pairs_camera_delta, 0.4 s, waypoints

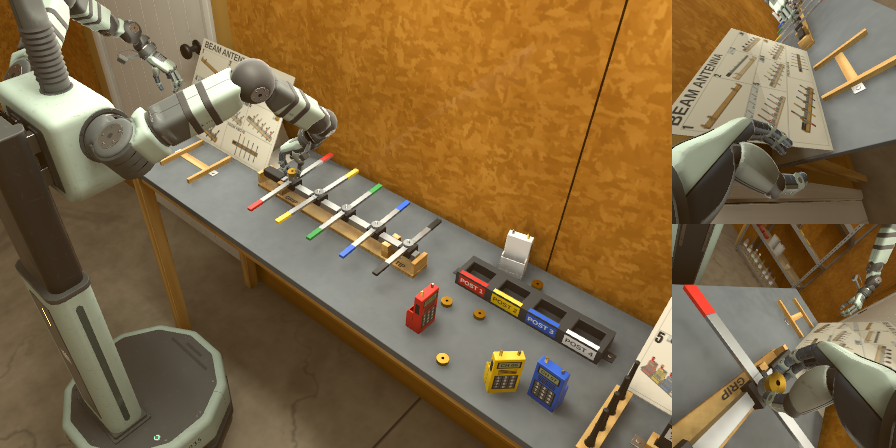R -118 -144 1616, 1 76 65, -84 -35 42, 20, tips 13 22 105, 21 56 105, 5 54 105, -8 35 48. L -544 -441 1922, 1 76 65, -97 -13 18, 35, tips 13 -16 104, 20 -63 105, 6 -64 106, -8 -34 56. Base. Camera 1031, -2 -76 -65

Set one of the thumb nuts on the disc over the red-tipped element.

R: position x=+0 y=+2 z=+2 rotation rx=+0.6 ry=+0.6 rz=-0.3 grip=-15 thumb thumb_x=+1 thumb_y=+6 thumb_z=-1 index index_x=-1 index_y=-4 index_z=-1 middle middle_x=+0 middle_y=-2 middle_z=+0 ring ring_x=+0 ring_y=+0 ring_z=+0 | L: position x=+0 y=+0 z=+0 grip=-1 thumb thumb_x=+0 thumb_y=-1 thumb_z=+0 index index_x=+0 index_y=+0 index_z=+0 middle middle_x=+0 middle_y=+0 middle_z=+0 ring ring_x=+0 ring_y=+0 ring_z=+0 | base forward=+0 left=+0 turn_left=+0.0
